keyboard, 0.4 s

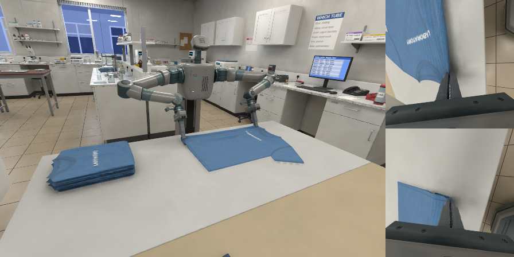R -41 531 1124, 21 87 -45, -37 50 79, 4. L 524 532 1388, 21 87 -45, -37 50 79, 4. Base. Camera 555, 1 38 92, 100 -4 0

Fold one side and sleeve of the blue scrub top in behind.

R> d2 r5 s4 L> d2 r5 s4
